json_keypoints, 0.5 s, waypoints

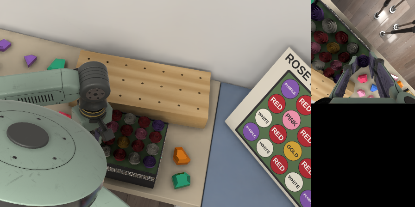R 461 103 119, 0 0 -100, -92 40 0, 31. Base. Camera -137 -300 1261, 56 23 -79, 54 -83 13
{"arm": {"points": [460.7, 103.6, 239.1, 484.1, 93.0, 119.1, 437.4, 113.1, 119.0]}, "base": [0.0, 0.0, 0.000]}

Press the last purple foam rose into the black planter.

{"arm": {"points": [460.9, 103.0, 212.6, 480.7, 94.2, 92.7, 441.0, 111.3, 92.6]}, "base": [-0.1, 0.1, 0.000]}
